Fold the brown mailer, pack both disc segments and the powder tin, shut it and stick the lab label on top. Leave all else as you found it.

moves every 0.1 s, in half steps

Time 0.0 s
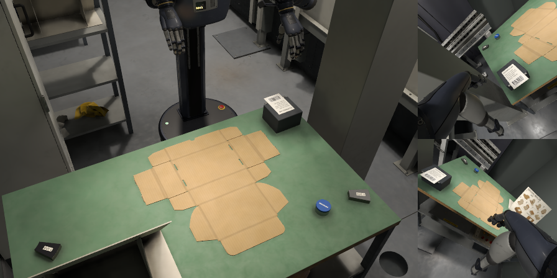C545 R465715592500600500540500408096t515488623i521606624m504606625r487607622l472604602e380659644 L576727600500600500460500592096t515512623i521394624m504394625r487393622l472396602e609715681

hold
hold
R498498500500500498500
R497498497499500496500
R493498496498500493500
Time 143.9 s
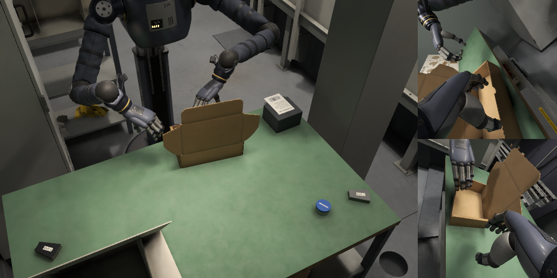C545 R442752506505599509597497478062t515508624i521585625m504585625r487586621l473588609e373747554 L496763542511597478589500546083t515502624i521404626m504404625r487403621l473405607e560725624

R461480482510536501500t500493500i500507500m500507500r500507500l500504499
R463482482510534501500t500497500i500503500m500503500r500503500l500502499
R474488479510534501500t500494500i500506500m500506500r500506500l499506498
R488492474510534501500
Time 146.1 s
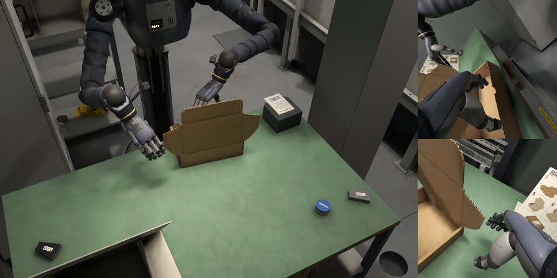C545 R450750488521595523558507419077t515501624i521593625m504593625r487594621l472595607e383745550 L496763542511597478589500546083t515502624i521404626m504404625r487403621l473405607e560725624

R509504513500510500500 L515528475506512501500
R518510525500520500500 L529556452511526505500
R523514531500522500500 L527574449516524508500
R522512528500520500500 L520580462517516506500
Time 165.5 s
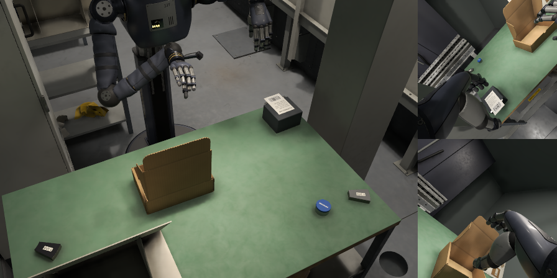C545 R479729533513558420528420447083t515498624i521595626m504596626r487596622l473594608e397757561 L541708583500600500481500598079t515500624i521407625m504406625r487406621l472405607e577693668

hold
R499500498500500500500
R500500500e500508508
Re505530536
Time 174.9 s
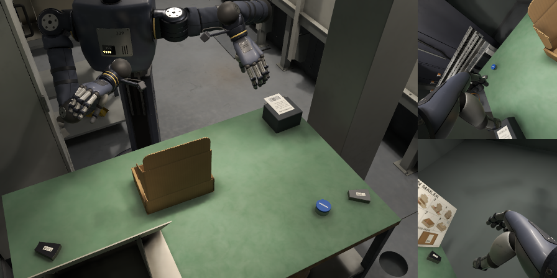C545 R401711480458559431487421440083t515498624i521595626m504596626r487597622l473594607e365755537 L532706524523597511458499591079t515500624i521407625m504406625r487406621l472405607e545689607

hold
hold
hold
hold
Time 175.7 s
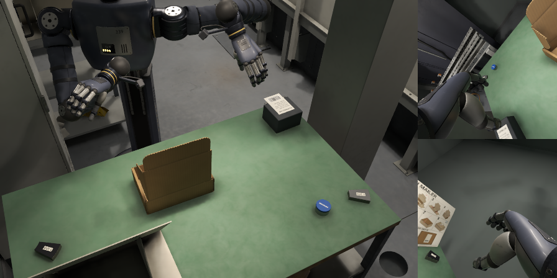C545 R400710481458559431487421440083t515498624i521595626m504596626r487597622l473594607e365755538 L531705525523597511458500591079t515500624i521407625m504406625r487406621l472405607e545689607

hold
hold
hold
hold
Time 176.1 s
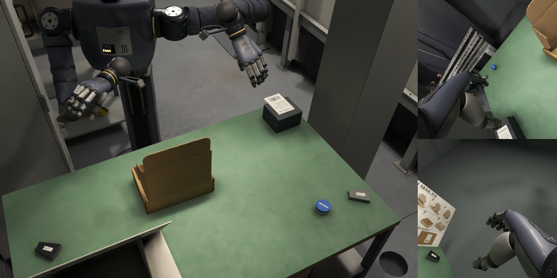C545 R400711481458559431487421440083t515498624i521595626m504596626r487597622l473594607e365755538 L531706525523597511458500591079t515500624i521407625m504406625r487406621l472405607e545689607

hold
hold
hold
hold
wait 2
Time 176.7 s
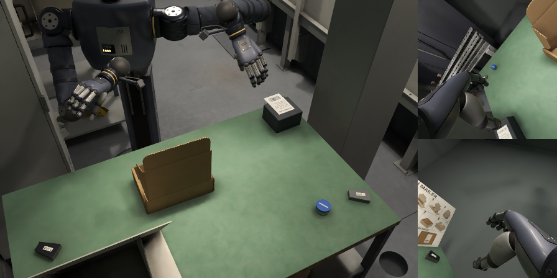C545 R400711481458559431487421440083t515498624i521595626m504596626r487597622l473594607e365755538 L531706525523597511458500591079t515500624i521407625m504406625r487406621l472405607e545689607

hold
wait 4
B498500495
B493500481
B487500464
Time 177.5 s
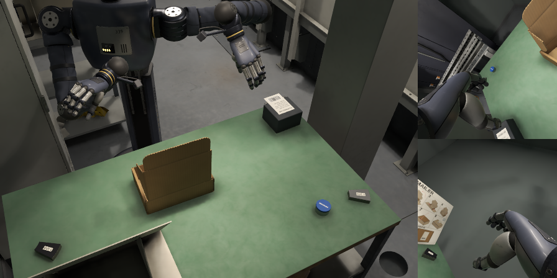C545 R395711483455559433485421440083t515498624i521595626m504596626r487597622l473594607e363755541 L528706521524597510462500593079t515500624i521407625m504406625r487406621l472405607e545689605

R495498503 L496498501 B482501452
B480501449
R497498503 B483501456
B488500471
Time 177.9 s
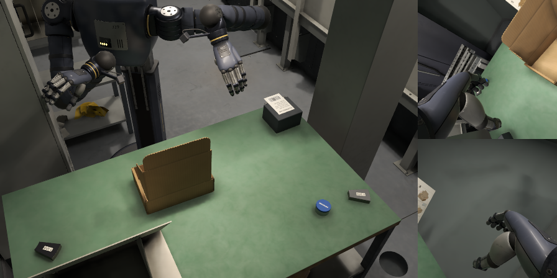C545 R377710495446559440476421444083t515498624i521595626m504596626r487597622l473594607e354755556 L513705513525597506476500597079t515500624i521407625m504406625r487406621l472405607e544689592

B495500487
R505502495 L504502499 B501500497
B505500499
B505500498
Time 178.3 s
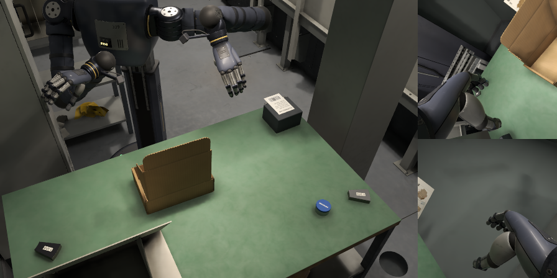C545 R377711494446559440476421443083t515498624i521595626m504596626r487597622l473594607e353755558 L514706513525597506476500597079t515500624i521407625m504406625r487406621l472405607e543689591

hold
hold
hold
hold
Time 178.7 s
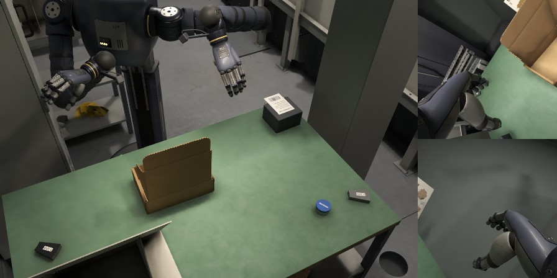C545 R377710495446559440476421444083t515498624i521595626m504596626r487597622l473594607e353755557 L513705513525597506476500597079t515500624i521407625m504406625r487406621l472405607e543689591

hold
B500500500
hold
hold
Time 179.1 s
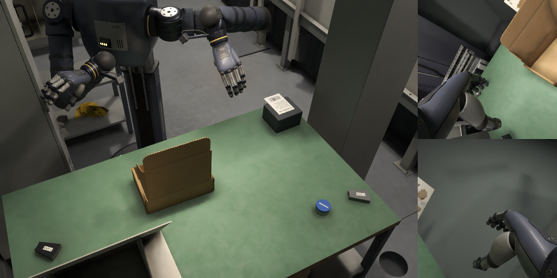C545 R377711494446559440476421444083t515498624i521595626m504596626r487597622l473594607e353755557 L513706512525597506476500597079t515500624i521407625m504406625r487406621l472405607e543689591

hold
hold
hold
hold
hold
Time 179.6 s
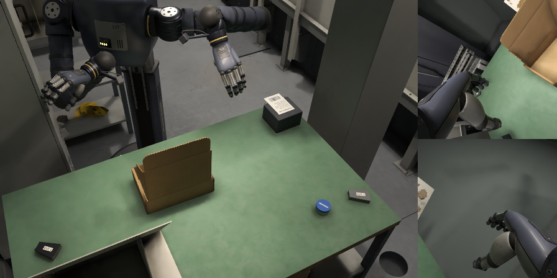C545 R377711494446559440476421444083t515498624i521595626m504596626r487597622l473594607e353755557 L513706512525597506476500597079t515500624i521407625m504406625r487406621l472405607e543689591

hold
hold
hold
hold
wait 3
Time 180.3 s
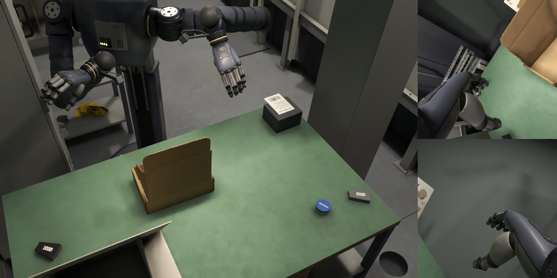C545 R377710494446559440476421444083t515498624i521595626m504596626r487597622l473594607e353755557 L513705512525597506476500597079t515500624i521407625m504406625r487406621l472405607e543689591

B498500503
B490500514
B476499534
R504496507 L506498510 B464498554
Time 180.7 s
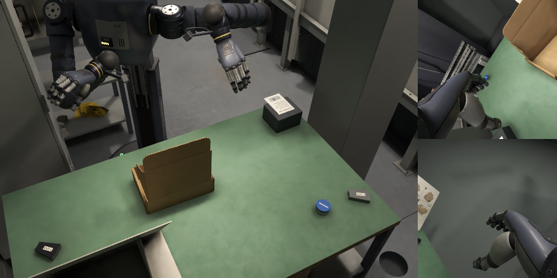C545 R385712497450560438479422441083t515498624i521595626m504596626r487597622l473594607e356755560 L520706523525596509471499596079t515500624i521407625m504406625r487406621l472405607e545689600

R512490519 L511496523 B459498559
B461498554
B469498543
B482499525
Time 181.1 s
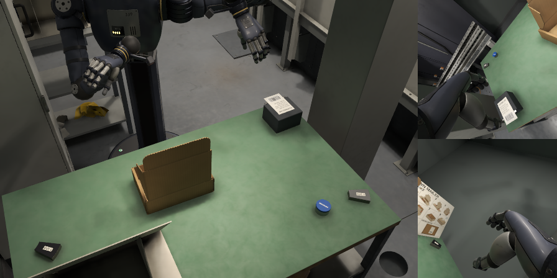C545 R407710514459559430488421440083t515498624i521595626m504596626r487597622l473594607e369755568 L536705560523597511457501590079t515500624i521407625m504406625r487406621l472405607e548689639

R490508483 L492502482 B495500502
L496502484 B500500481
B501500464
R496500501 L498498500 B500500450
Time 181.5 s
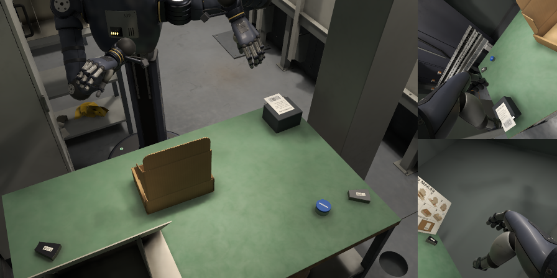C545 R400711512456559433485421440083t515498624i521595626m504596626r487597622l473594607e366755571 L531706552524597510461500592079t515500624i521407625m504406625r487406621l472405607e548689635

B500500440
L494498500 B500500435
R498500500 B500500436
B500500443
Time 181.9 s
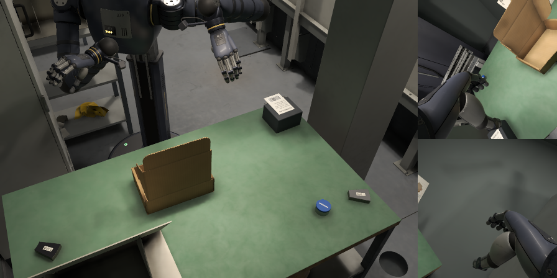C545 R372711518443559444473421445083t515498624i521595626m504596626r487597622l473594607e353755581 L509706529525597505482500598079t515500624i521407625m504406625r487406621l472405607e545689608

L502500500 B500500455
B500500470
L503498503 B501500486
R504500499 L505500503 B501500498
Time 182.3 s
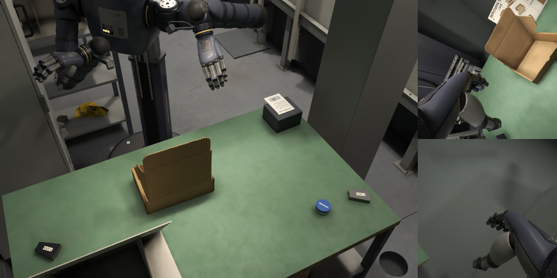C545 R362710522438559448469421447083t515498624i521595626m504596626r487597622l473594607e347755587 L500705522526597503489500599079t515500624i521407625m504406625r487406621l472405607e541689595

B502500503
B503500504
B504500505
B505500506
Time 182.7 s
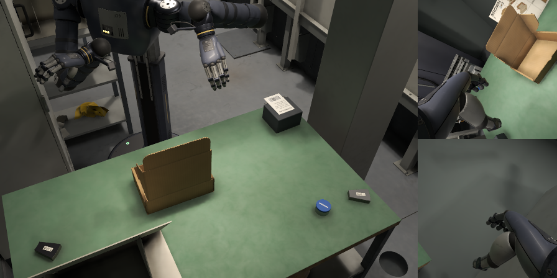C545 R364711520439559447469421447083t515498624i521595626m504596626r487597622l473594607e348755586 L502706522526597503488500599079t515500624i521407625m504406625r487406621l472405607e541689596

B506500507
B507500507
B508500508
B509500509
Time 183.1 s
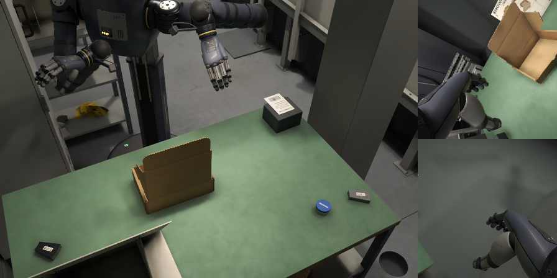C545 R366711516440559446471421446083t515498624i521595626m504596626r487597622l473594607e348755581 L504706521526597504486500599079t515500624i521407625m504406625r487406621l472405607e541689596

B510500510
B510500510
B510500510
B510500510
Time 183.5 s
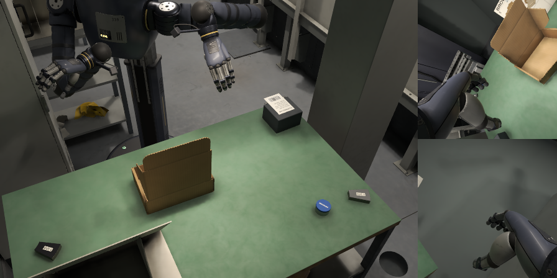C545 R368711511442559444472421445083t515498624i521595626m504596626r487597622l473594607e348755575 L505706519525597505483500599079t515500624i521407625m504406625r487406621l472405607e541689595

B510500510
B510500510
B510500510
B510500510
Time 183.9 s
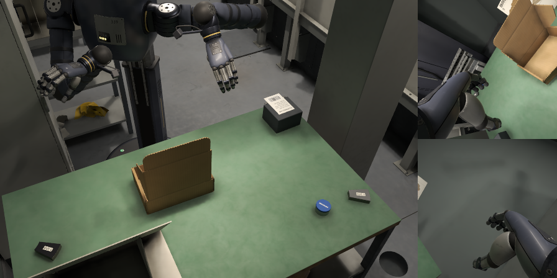C545 R371711504444559442474421444083t515498624i521595626m504596626r487597622l473594607e349755569 L508706518525597505480500598079t515500624i521407625m504406625r487406621l472405607e541689595

B509500509
B508500508
B507500508
B506500507
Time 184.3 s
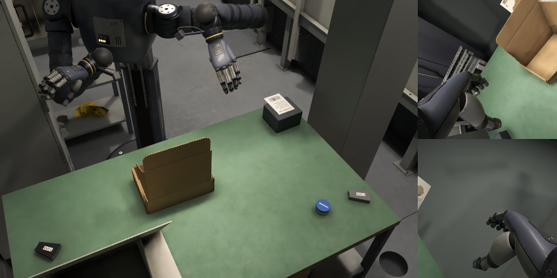C545 R373711500445559441475421444083t515498624i521595626m504596626r487597622l473594607e350755564 L510706517525597506477500597079t515500624i521407625m504406625r487406621l472405607e541689595

B505500505
B504500504
B503500503
hold
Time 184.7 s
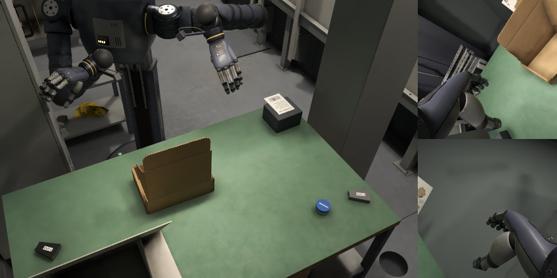C545 R374711498446559440476421444083t515498624i521595626m504596626r487597622l473594607e350755561 L511706517525597506476500597079t515500624i521407625m504406625r487406621l472405607e541689595

hold
hold
hold
hold
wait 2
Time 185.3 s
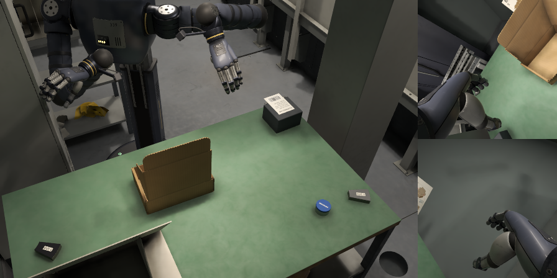C545 R374711498446559440476421444083t515498624i521595626m504596626r487597622l473594607e350755561 L511706517525597506476500597079t515500624i521407625m504406625r487406621l472405607e541689595

hold
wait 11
Re514510512
Re520514518
hold
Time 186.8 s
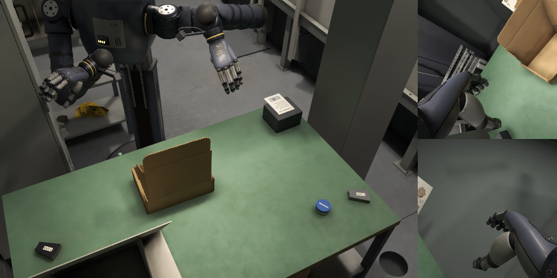C545 R374711498446559440476421443083t515498624i521595626m504596626r487597622l473594607e353757563 L511706517525597506476500597079t515500624i521407625m504406625r487406621l472405607e541689595

hold
hold
R505500497
R531494485500494500500e502480478
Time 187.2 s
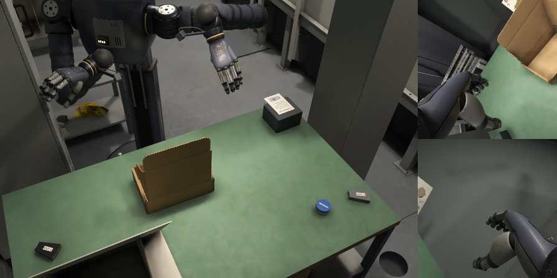C545 R375711498446559440476421444083t515498624i521595626m504596626r487597622l473594607e353757563 L511706517525597506476500597079t515500624i521407625m504406625r487406621l472405607e541689595

R559486472500486500500e501458455
R571484465500484500500e503448449
R568486468500484498500e508450454
R540492481e505468472
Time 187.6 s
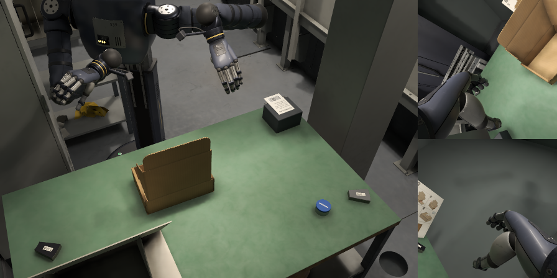C545 R389708491452559435482421441083t515498624i521595626m504596626r487597622l473594607e354747553 L511706517525597506476500597079t515500624i521407625m504406625r487406621l472405607e541689595

R512496495
hold
hold
hold
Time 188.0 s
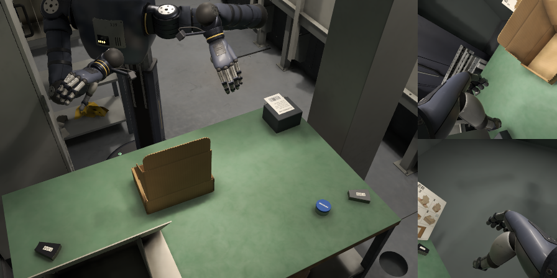C545 R391707490454559434482421441083t515498624i521595626m504596626r487597622l473594607e354745552 L511705517525597506476500597079t515500624i521407625m504406625r487406621l472405607e541689595

hold
hold
R498500500
hold
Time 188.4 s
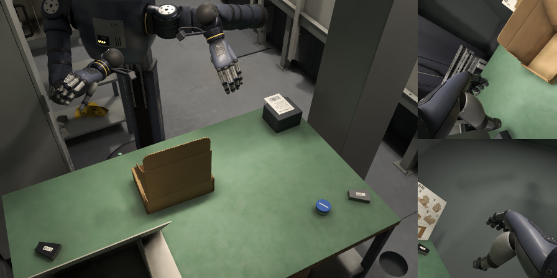C545 R391707490454559434482421441083t515498624i521595626m504596626r487597622l473594607e354745552 L511706517525597506476500597079t515500624i521407625m504406625r487406621l472405607e541689595

hold
hold
Re506508508
Re518520519
Re527526525
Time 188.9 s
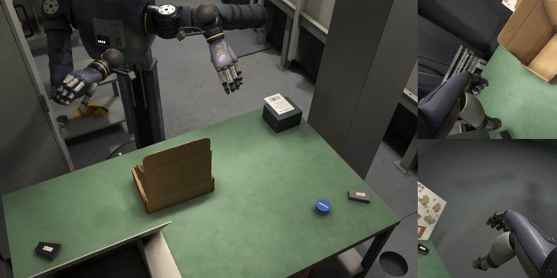C545 R391707490454560434482421441083t515498624i521595626m504596626r487597622l473594607e356747554 L511706517525597506476500597079t515500624i521407625m504406625r487406621l472405607e541689595

hold
Re508508508
R500500500
hold
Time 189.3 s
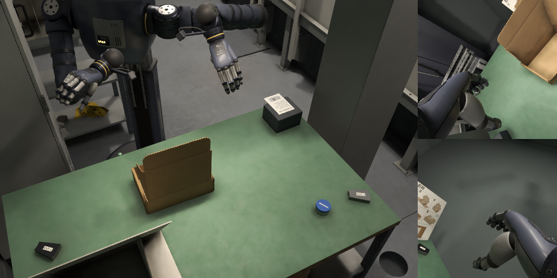C545 R391707490454560434482421441083t515498624i521595626m504596626r487597622l473594607e359750557 L511706517525597506476500597079t515500624i521407625m504406625r487406621l472405607e541689595

hold
hold
Re488492491
Re474480479
Re472474474
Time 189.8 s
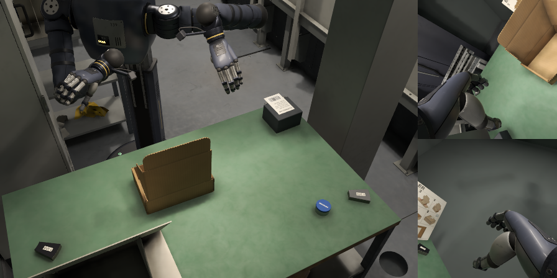C545 R391707490454559434482421441083t515498624i521595626m504596626r487597622l473594607e356748554 L511705517525597506476500597079t515500624i521407625m504406625r487406621l472405607e541689595

hold
hold
hold
B501500501
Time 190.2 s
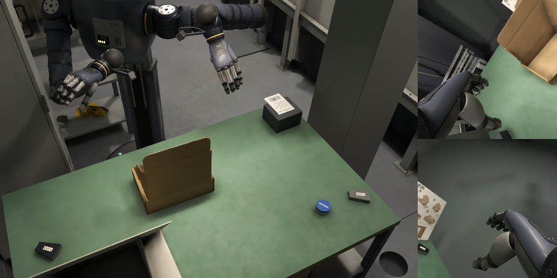C545 R391707490454559434482421441083t515498624i521595626m504596626r487597622l473594607e355746553 L511706517525597506476500597079t515500624i521407625m504406625r487406621l472405607e541689595

B510500510
B525501525
L500502494 B539501540
R502506486 B548502548
